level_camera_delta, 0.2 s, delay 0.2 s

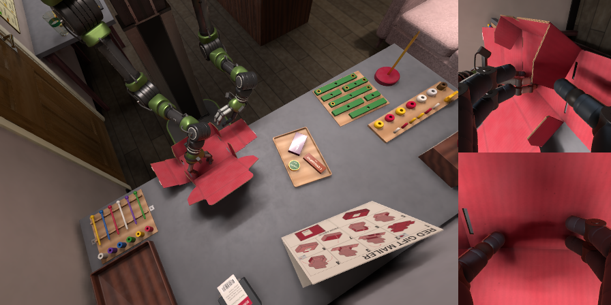R -247 1013 392, 9 99 -8, 74 -1 67, 64, tips 0 -41 146, 12 40 147, -12 40 147. L -146 933 584, -72 47 -51, 41 88 23, 40, tips 0 30 145, 12 -28 147, -12 -28 147. Base. Camera 1813, -10 91 41, 99 11 0

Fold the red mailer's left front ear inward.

R499512500498501502501t500499500i500501502m500500500 L511499489472515482511t500508500i500491500m500491500 B500500500
